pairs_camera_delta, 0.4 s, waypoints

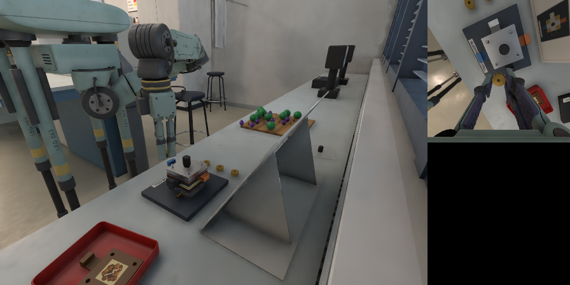R -127 17 536, 1 91 41, 55 34 -76, 24. Base. Camera 386, -1 -91 -42

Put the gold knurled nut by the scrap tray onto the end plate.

position x=+14 y=+12 z=+22 rotation rx=+0.5 ry=-1.9 rz=-0.7 grip=-9 | base forward=+0 left=+0 turn_left=+0.0
